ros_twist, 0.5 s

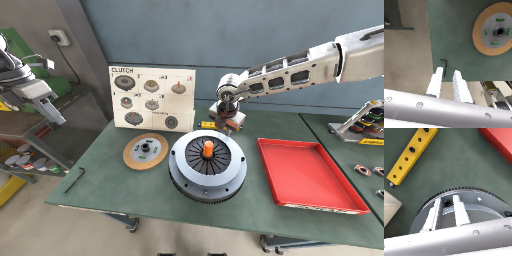R 469 -126 115, 13 -12 -99, -67 -74 0, 22. L 419 420 232, -1 0 -100, -34 -94 1, 22. Base. Head 0 45. Camera 121 0 491, 71 0 -71, 0 -100 0

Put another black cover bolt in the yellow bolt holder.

right_twist: {linear: {x: 0.000, y: -0.001, z: -0.003}, angular: {x: -0.01, y: 0.00, z: 0.00}}
right_gripper: {position: 0.000}
left_twist: {linear: {x: 0.000, y: 0.000, z: 0.000}, angular: {x: 0.00, y: 0.00, z: 0.00}}
left_gripper: {position: 0.022}
cmd_vel: {linear: {x: 0.000, y: 0.000}, angular: {z: 0.000}}
head: {pan: 0.00, tilt: 0.00}
